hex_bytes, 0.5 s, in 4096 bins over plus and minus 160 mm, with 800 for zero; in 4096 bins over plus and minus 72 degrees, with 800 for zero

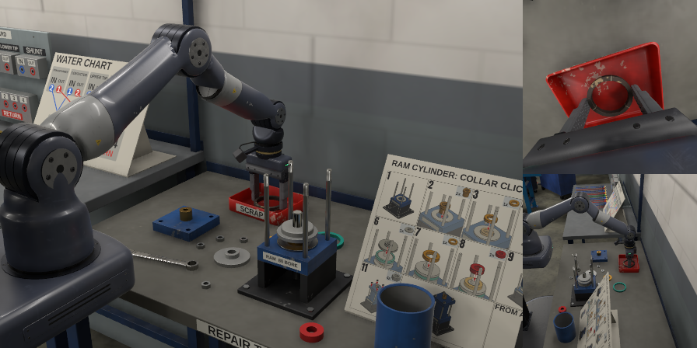R 10 637 1459, 0 100 0, -78 0 63, 78. Base. Camera 665, -1 36 93, 100 2 0

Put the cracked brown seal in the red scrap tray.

80180187A8008008006BD800800800
